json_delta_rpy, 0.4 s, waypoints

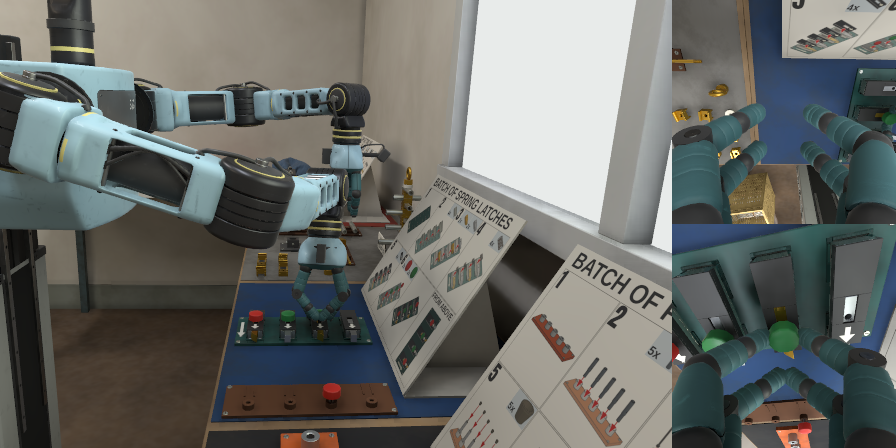R 445 -29 48, -4 -24 -97, 99 -16 0, 18, tips 18 -17 130, 19 17 131, -19 7 127, -19 -5 127. L 507 197 189, 0 -1 -100, 0 -100 1, 30, tips 19 23 131, 19 -23 131, -19 -23 131, -19 23 131. Base. Camera 371 -888 419, 11 97 -24, 99 -10 4

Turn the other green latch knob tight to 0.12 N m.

{"right": {"position": {"x": -14.9, "y": 11.6, "z": 0.0}, "rotation": {"roll": 0.0, "pitch": -0.3, "yaw": -63.2}, "grip": 0.03, "thumb": {"thumb_x": 0.1, "thumb_y": 15.4, "thumb_z": -5.7}, "index": {"index_x": 0.0, "index_y": -23.9, "index_z": -11.0}, "middle": {"middle_x": 0.0, "middle_y": -11.1, "middle_z": -5.8}, "ring": {"ring_x": 0.0, "ring_y": 9.8, "ring_z": -5.6}}, "left": {"position": {"x": -0.2, "y": -0.3, "z": -0.3}, "rotation": {"roll": 0.2, "pitch": 0.0, "yaw": 0.3}, "grip": 0.28, "thumb": {"thumb_x": 0.0, "thumb_y": 0.8, "thumb_z": 0.3}, "index": {"index_x": 0.0, "index_y": -0.1, "index_z": -0.1}, "middle": {"middle_x": 0.0, "middle_y": -0.4, "middle_z": 0.1}, "ring": {"ring_x": 0.0, "ring_y": 0.9, "ring_z": 0.4}}, "base": {"forward": -0.1, "left": 0.0, "turn_left": 0.0}}
